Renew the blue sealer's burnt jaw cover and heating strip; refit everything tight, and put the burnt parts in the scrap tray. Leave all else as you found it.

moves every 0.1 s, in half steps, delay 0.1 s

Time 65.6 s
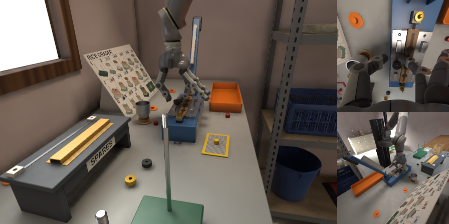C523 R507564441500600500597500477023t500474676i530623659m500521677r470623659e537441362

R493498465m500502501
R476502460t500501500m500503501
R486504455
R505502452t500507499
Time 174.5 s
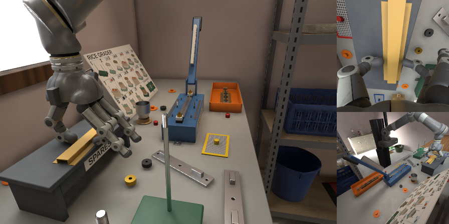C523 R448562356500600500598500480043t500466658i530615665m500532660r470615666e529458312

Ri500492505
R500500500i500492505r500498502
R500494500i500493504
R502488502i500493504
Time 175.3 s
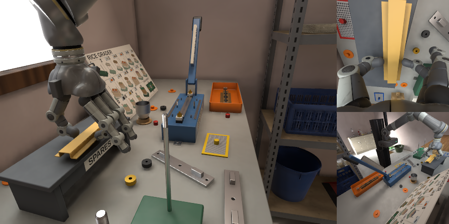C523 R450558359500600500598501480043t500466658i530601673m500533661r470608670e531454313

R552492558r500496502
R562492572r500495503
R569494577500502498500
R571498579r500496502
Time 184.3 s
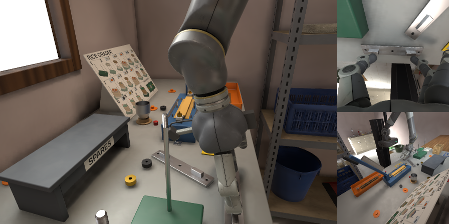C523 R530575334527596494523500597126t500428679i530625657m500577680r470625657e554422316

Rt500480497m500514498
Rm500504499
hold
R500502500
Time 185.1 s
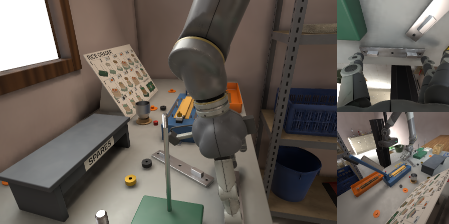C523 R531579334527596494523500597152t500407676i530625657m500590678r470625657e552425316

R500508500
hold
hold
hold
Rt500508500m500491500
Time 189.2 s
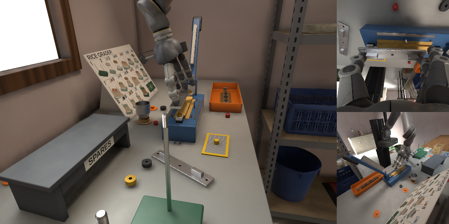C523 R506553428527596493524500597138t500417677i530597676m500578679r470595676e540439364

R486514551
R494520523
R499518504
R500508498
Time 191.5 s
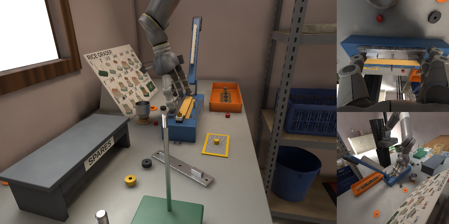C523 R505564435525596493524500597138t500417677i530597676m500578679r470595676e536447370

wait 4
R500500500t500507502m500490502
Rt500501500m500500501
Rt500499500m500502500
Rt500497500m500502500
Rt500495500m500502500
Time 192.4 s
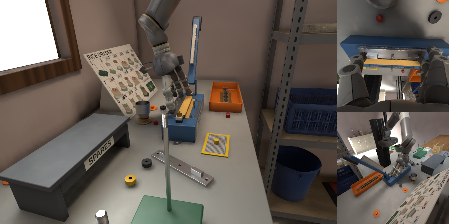C523 R504564435525597494523500597143t500415677i530597676m500581679r470595676e536447370

Rt500495500i500508496m500508500r500508496
Rt500495500i500516491r500517491
Rt500497499i500516490m500505499r500520488
Rt500498499i500512492m500502499r500516489
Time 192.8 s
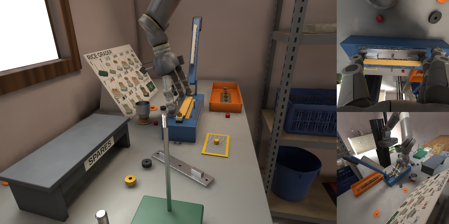C523 R504564435525597493524501597152t500409677i530612668m500589679r470607670e536447370

Rr500509494
Ri500506495r500509494
R501496504i500505496r500511492
R503494505i500505496r500515489
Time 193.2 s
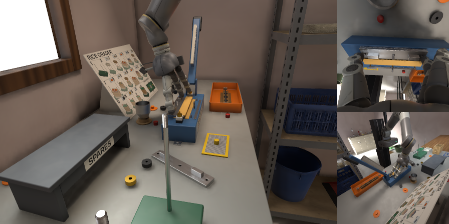C523 R504564434525597493524501597152t500408676i530616665m500590678r470609669e536447370

R503490505r500516487
R502482502i500505496r500516486
R500470500i500505495r500505496
R500462484500496502500i500505496r500501500
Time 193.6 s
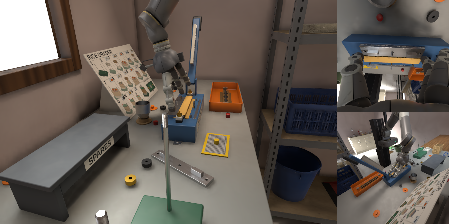C523 R505560435525597493524500597152t500408676i530621661m500590678r470628654e538445369

R500464462501490506500i500505496r500497503
R501472441502482510500
R501480429502476512500i500501499
R501488425502472514500i500501499
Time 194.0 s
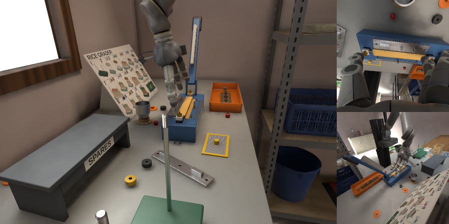C523 R505554424518598498511500599152t500408676i530624658m500590678r470624658e544433360

R501492425502470516500
R503494426499470518500
R503496426497470518500
R501498425497470518500
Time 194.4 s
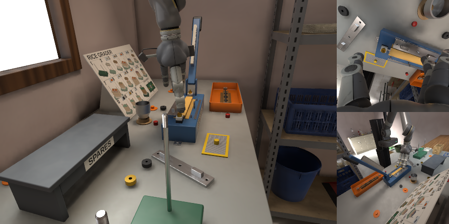C523 R505552407505600501487500599152t500408676i530623658m500590678r470624658e554420352

R501498427495470518500
R501500427493470517500
R501504427493470517500
R503508428493470517500
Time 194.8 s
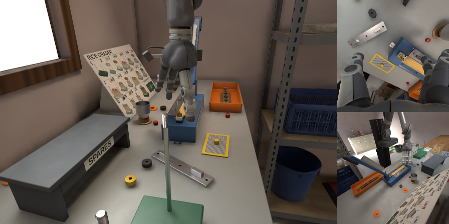C523 R505553390492600497464500593152t500408676i530623658m500590678r470624658e564413351

R503510430492470515500
R502516432490470515500
R500524433489470517500
R501534438488472514500
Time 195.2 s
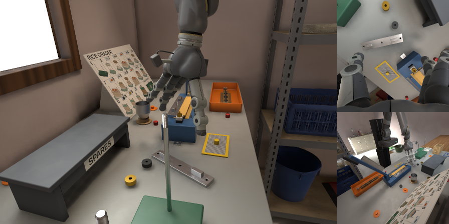C523 R505557375482598488443500582152t500408676i530623658m500590678r470624658e570410354

R500544445488472514500
R498556457488474512500
R500564472491482509500
R500560484493490505500
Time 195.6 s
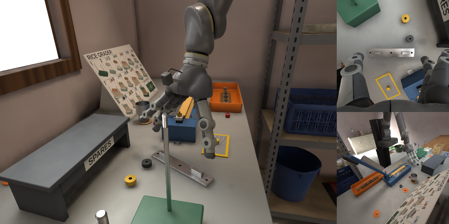C523 R505568364477594477428500570152t500408676i530623658m500590678r470624658e565416365

R501548494
R500528500
R500512502
hold
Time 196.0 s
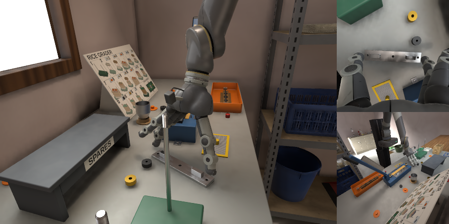C523 R505575364477594475427500568152t500408676i530623658m500590678r470624658e562421372

hold
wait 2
R500510500
R498522502
R497522504
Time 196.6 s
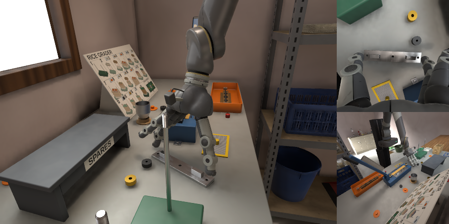C523 R505577363477594475427500569152t500408676i530623658m500590678r470624658e560423374

R500514502
R502506498
R500502498
hold
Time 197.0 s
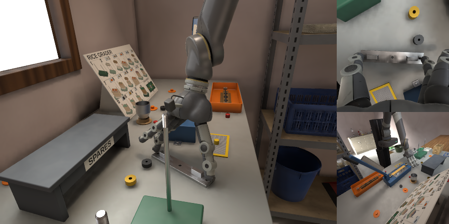C523 R505580364477594475427500569152t500408676i530623658m500590678r470624658e559424375

hold
Rt500505500m500495500
Rt500512500m500488500
Rt500512500m500488500
Rt500506500m500499500r500501499
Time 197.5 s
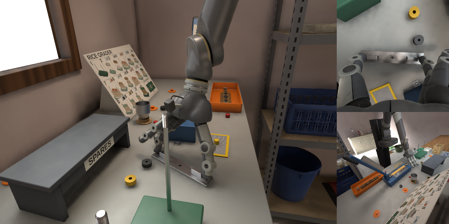C523 R504580364477594475427500569141t500417676i530623658m500581678r470624658e559424375

Rt500501502i500500499m500495503r500499500
Rt500506503i500497503m500484505r500496503
Rt500511504i500493506m500475505r500493506
R500502500500498500500t500512503i500492506m500479503r500493505
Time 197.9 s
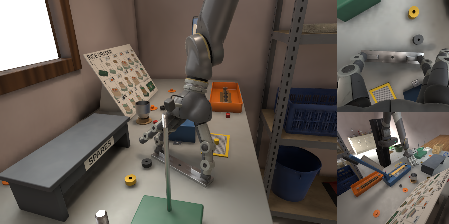C523 R504580364477594475427500569139t500416677i530619662m500579680r470616664e560424375

Rt500514503i500491506m500479503r500495504
Rt500515503i500493505r500495503
Ri500492505r500494504
R500500500i500492505
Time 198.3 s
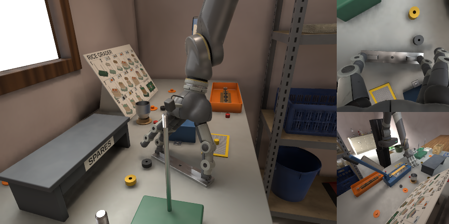C523 R504580364477594474427500568138t500417677i530609669m500578680r470609669e559424375

R500492500r500494504
R500478500502502500500i500494503m500479503
R502458502500508500500
R503440507500516500500i500495502r500499500
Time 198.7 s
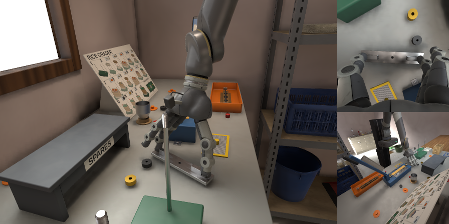C523 R505575364476594475429500570138t500417677i530601674m500578680r470604673e562420371

R506424517500524500500i500495502
R508418526500530500500
R512422542500532500500i500496502r500497501
R516432557500534500500r500495502
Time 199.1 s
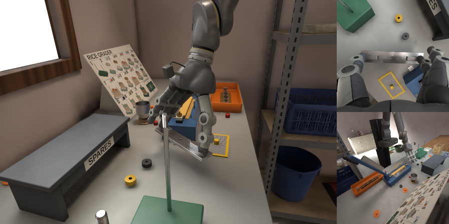C523 R506558370471594481446500584138t500417677i530596676m500578680r470602673e574409360

R518448569500534500500
R521462578500534498500r500495502
R522474584500534498500
R521482586500534500500
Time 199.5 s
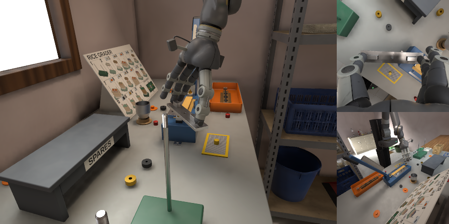C523 R511548387467594490470500595138t500417677i530594677m500578680r470596675e582406358

R523492588500534500500
R523498588500534500500
R523502588500534500500
R523504586502534498500
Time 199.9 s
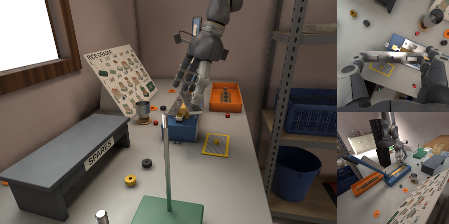C523 R515548407465594498496501600138t500417677i530594677m500578680r470596676e582407362

R523508586502534498500
R522510584502530500500
R521518576502524500500
R519526564502516500500
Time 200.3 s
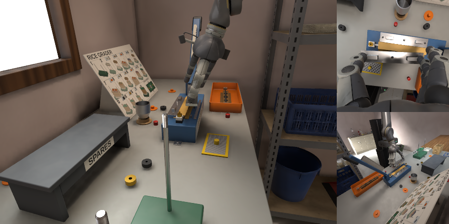C523 R521551426467594506519500598138t500417677i530594677m500578680r470596676e578410368

R509530536500508500500
R502528512
R500516500502500500500
hold
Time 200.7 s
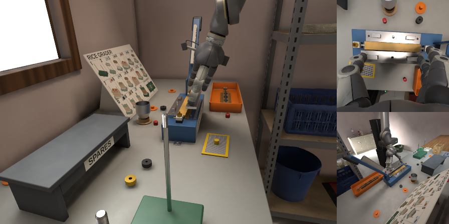C523 R522556431467594507522501597138t500417677i530594677m500578680r470596676e575413374

hold
hold
hold
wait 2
R500502500500502502500e498500502
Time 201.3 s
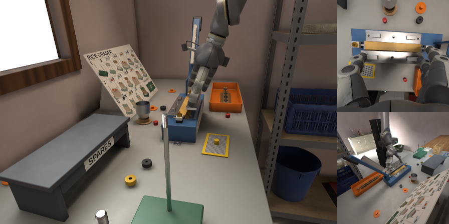C523 R522556431467594508522500597138t500417677i530594677m500578680r470596676e576413373

R502506502501502504500t500515503m500480502r500499501e501500506
R502508500501502504500
R502510498
R502514498
